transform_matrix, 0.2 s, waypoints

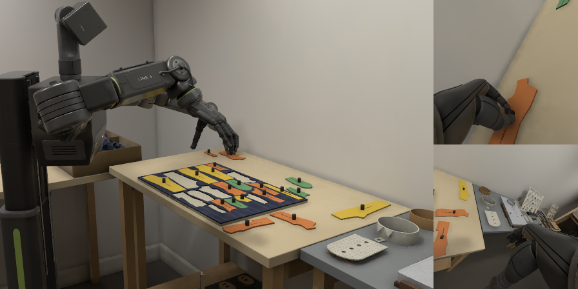R 457 -320 1122, 0 0 -100, 96 -29 0, 81, tips 13 -10 103, 18 89 104, 3 90 105, -11 90 102, -24 88 86. L 572 585 869, 0 0 -100, -100 0 0, 2, tips 12 -29 105, 13 -51 106, 5 -37 62, -8 -34 56, -18 -33 50. Base. Camera 404 -1548 1432, 5 97 -24, 100 -5 0
right matrix: 0.294 0.956 -0.003 0.457 0.956 -0.294 0.004 -0.320 0.003 -0.004 -1.000 1.122; gripper: 0.081; thumb: 0.013 -0.010 0.103; index: 0.018 0.089 0.104; middle: 0.003 0.090 0.105; ring: -0.011 0.090 0.102; little: -0.024 0.088 0.086
left matrix: -0.001 -1.000 0.004 0.572 -1.000 0.001 -0.002 0.585 0.002 -0.004 -1.000 0.869; gripper: 0.002; thumb: 0.012 -0.029 0.105; index: 0.013 -0.051 0.106; middle: 0.005 -0.037 0.062; ring: -0.008 -0.034 0.056; little: -0.018 -0.033 0.050
base: 0.000 0.000 0.000

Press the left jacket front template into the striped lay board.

right matrix: 0.289 0.957 0.000 0.456 0.957 -0.289 0.002 -0.320 0.002 -0.001 -1.000 1.122
left matrix: -0.016 -1.000 -0.001 0.572 -1.000 0.016 0.002 0.585 -0.002 0.001 -1.000 0.868; gripper: 0.000; thumb: 0.012 -0.030 0.104; index: 0.013 -0.049 0.104; middle: 0.005 -0.037 0.061; ring: -0.009 -0.034 0.055; little: -0.018 -0.033 0.049
